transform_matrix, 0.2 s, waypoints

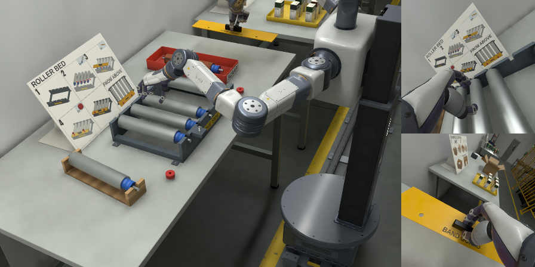R 595 -167 144, 21 1 -98, 6 -100 0, 9, tips 15 34 124, 24 58 125, 7 58 125, -10 43 56, -22 41 51. L 585 476 132, 18 10 -98, -95 -23 -19, 50, tips 15 -16 124, 23 -81 125, 6 -81 125, -10 -40 66, -21 -39 59. Base. Camera -339 1569 1032, 44 -66 -60, -85 -52 -5
right matrix: 0.977 0.058 0.206 0.595 0.058 -0.998 0.008 -0.167 0.206 0.004 -0.978 0.144; gripper: 0.009; thumb: 0.015 0.034 0.124; index: 0.024 0.058 0.125; middle: 0.007 0.058 0.125; ring: -0.010 0.043 0.056; little: -0.022 0.041 0.051
left matrix: 0.242 -0.954 0.175 0.585 -0.969 -0.227 0.099 0.476 -0.054 -0.193 -0.980 0.132; gripper: 0.050; thumb: 0.015 -0.016 0.124; index: 0.023 -0.081 0.125; middle: 0.006 -0.081 0.125; ring: -0.010 -0.040 0.066; little: -0.021 -0.039 0.059
base: 0.000 0.000 0.000

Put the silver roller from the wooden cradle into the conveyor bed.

right matrix: 0.977 0.058 0.206 0.595 0.058 -0.998 0.007 -0.167 0.206 0.005 -0.978 0.145; gripper: 0.000; thumb: 0.017 0.049 0.119; index: 0.023 0.050 0.123; middle: 0.006 0.049 0.120; little: -0.021 0.041 0.051
left matrix: 0.392 -0.898 0.202 0.581 -0.920 -0.378 0.104 0.518 -0.017 -0.227 -0.974 0.132; gripper: 0.058; thumb: 0.015 -0.010 0.124; index: 0.024 -0.084 0.125; middle: 0.006 -0.084 0.126; ring: -0.010 -0.040 0.067; little: -0.021 -0.039 0.060
